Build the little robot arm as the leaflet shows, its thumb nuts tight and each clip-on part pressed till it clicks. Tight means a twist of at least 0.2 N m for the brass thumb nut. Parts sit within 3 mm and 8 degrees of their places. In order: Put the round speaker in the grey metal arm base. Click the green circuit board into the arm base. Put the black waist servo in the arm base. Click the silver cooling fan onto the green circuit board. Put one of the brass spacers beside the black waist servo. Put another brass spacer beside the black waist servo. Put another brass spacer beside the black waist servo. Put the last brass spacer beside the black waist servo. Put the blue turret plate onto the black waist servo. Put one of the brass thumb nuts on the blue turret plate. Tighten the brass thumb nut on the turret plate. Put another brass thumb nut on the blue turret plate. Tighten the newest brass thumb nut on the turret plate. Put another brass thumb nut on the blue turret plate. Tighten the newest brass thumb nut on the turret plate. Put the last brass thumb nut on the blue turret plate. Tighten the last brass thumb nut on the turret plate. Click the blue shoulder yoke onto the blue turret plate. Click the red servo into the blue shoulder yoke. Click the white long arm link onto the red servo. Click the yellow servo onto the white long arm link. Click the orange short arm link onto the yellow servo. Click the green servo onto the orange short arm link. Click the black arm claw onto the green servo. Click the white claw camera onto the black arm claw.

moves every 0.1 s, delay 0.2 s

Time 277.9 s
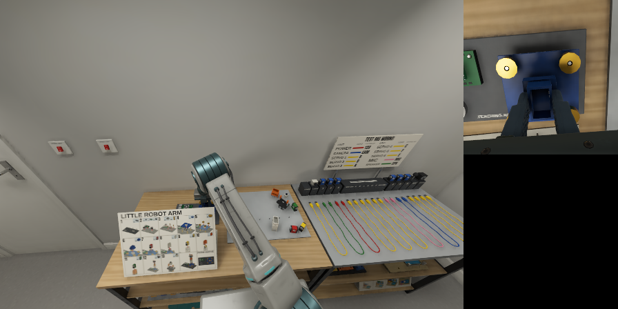C535 R460694397499600500600501504026e484575338

hold
R500509500
R500505499
R500501500
R500498500
R500496500
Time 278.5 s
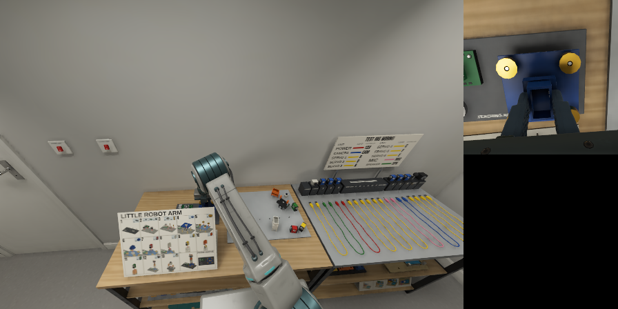C535 R460694397499600500600501504026e484575338

hold
R500496500
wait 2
R500496500500500500510
R500496500500500500509
hold
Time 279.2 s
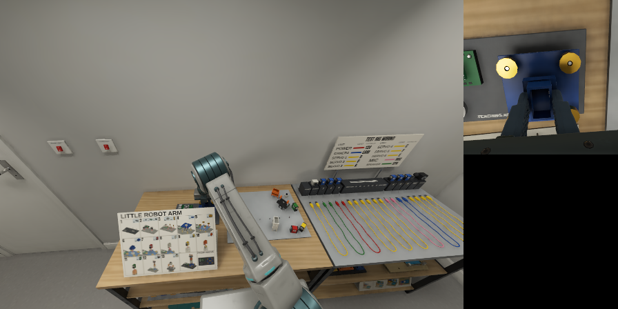C535 R460694396499600500600501504026e485574337

hold
R501496499
R501486499
R505476500500499500500
R512469501500496500500
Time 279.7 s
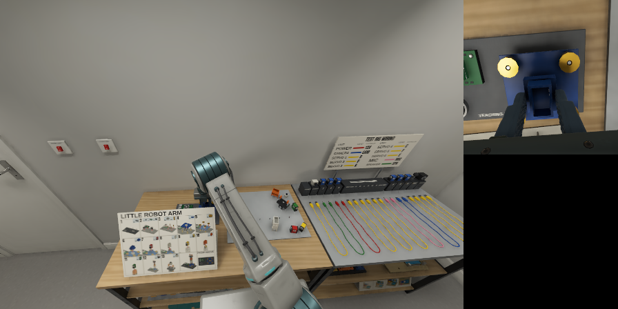C535 R460692397499600500600501504035e485574337

R527472501500492500497
R541483501499488500500
R553494501499485500500
R557500501499483500500
R558501499500482500500
